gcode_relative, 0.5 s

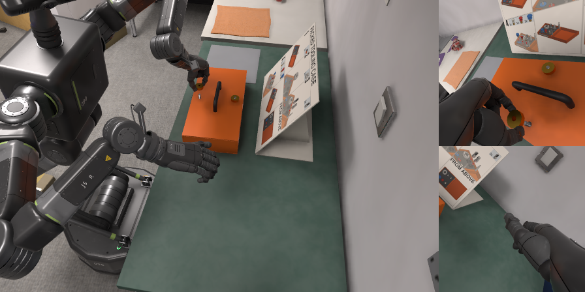R 477 -235 192, 16 5 -99, 95 26 17, 0, tips 64 96 79, 23 77 104, 5 80 110, -13 75 105, -31 66 89. L 398 172 131, 0 0 -100, -57 -82 1, 12, tips 16 -29 124, 16 -66 125, 6 -45 62, -10 -43 56, -22 -41 51. Base. Camera 620 -692 862, -11 63 -77, 99 17 0

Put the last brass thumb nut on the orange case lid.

T2 G91 G1 X-0.3 Y0.0 Z-24.4 A0.2 B-0.3 C0.0 S0.0
